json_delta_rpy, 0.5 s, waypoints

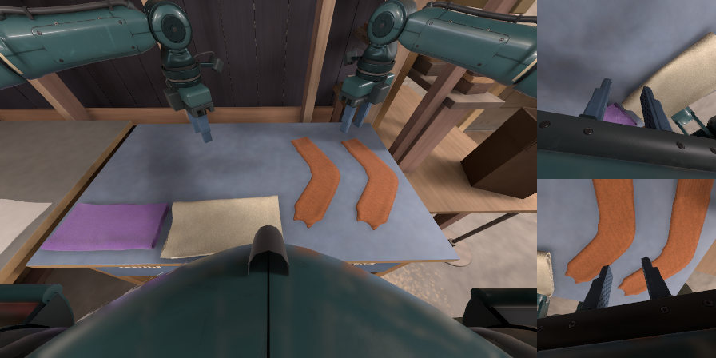R 525 -223 970, -1 -2 -100, 51 -86 1, 42. L 488 168 972, -1 1 -100, -77 -64 0, 42. Base. Head 0 50. Camera 106 0 1243, 64 0 -77, 0 -100 0

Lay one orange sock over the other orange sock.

{"right": {"position": {"x": 0.4, "y": 0.1, "z": -0.3}}, "left": {"position": {"x": 0.4, "y": 0.0, "z": -0.2}}, "base": {"forward": -2.0, "left": -74.5, "turn_left": 0.1}}
